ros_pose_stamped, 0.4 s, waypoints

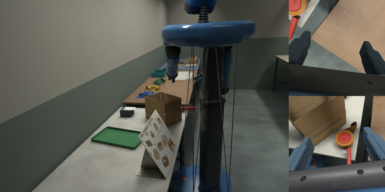R 411 -137 328, 18 87 -45, 98 -19 2, 94. L 639 27 296, 2 -1 -100, 100 1 2, 94. Base. Camera -1455 800 850, 93 -21 -30, -24 -97 -7
right_pose: {position: {x: 0.4112, y: -0.1373, z: 0.3277}, orientation: {x: -0.653, y: -0.547, z: -0.410, w: 0.326}}
right_gripper: {position: 0.0940}
left_pose: {position: {x: 0.6393, y: 0.0269, z: 0.2958}, orientation: {x: 0.704, y: 0.710, z: 0.006, w: 0.011}}
left_gripper: {position: 0.0936}
base: {forward: 0.0000, left: 0.0000, turn_left: 0.000}

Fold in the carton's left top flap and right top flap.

right_pose: {position: {x: 0.4112, y: -0.1380, z: 0.3274}, orientation: {x: -0.653, y: -0.547, z: -0.410, w: 0.326}}
left_pose: {position: {x: 0.6394, y: 0.0260, z: 0.2948}, orientation: {x: 0.701, y: 0.713, z: 0.002, w: 0.013}}
base: {forward: -0.0209, left: 0.0054, turn_left: 0.066}
